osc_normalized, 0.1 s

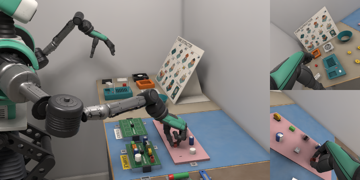R 588 -327 27, 0 0 -100, 99 -17 0, 0, tips 15 35 125, 16 57 126, 7 43 73, -10 40 65, -21 39 58. L 478 332 233, 0 0 -100, -100 0 0, 96, tips 15 12 123, 21 -106 124, 4 -106 125, -13 -107 122, -28 -104 102. Base. Camera 141 -1266 622, 28 89 -35, 95 -32 -4

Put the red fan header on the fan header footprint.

[-0.003, 0.004, 0.042, 0.000, 0.000, 0.000, 1.00, 0.000, 0.000, 0.000, 0.000, 0.000, 0.000, 0.000, 0.001, -0.009, 0.000, -0.001, -0.010, 0.000, 0.000, 0.000, 0.000, 0.000, 0.000, 0.000, 0.000, 0.000, -1.00, 0.000, 0.000, 0.000, 0.000, 0.000, 0.000, 0.000, 0.000, 0.000, 0.000, 0.000, 0.000, 0.000, 0.000, 0.000, 0.000, 0.000, 0.000]
